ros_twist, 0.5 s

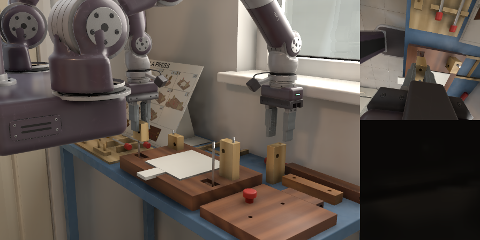R 567 -170 130, -1 0 -100, 3 -100 0, 43. L 333 121 128, 0 -1 -100, 100 0 0, 23. Base. Camera -213 -820 409, 57 79 -24, 81 -59 -1

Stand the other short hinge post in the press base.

right_twist: {linear: {x: 0.000, y: 0.000, z: 0.000}, angular: {x: 0.00, y: 0.00, z: 0.00}}
right_gripper: {position: 0.043}
left_twist: {linear: {x: -0.001, y: -0.001, z: -0.019}, angular: {x: -0.01, y: 0.00, z: 0.01}}
left_gripper: {position: 0.000}
cmd_vel: {linear: {x: 0.000, y: 0.000}, angular: {z: 0.000}}
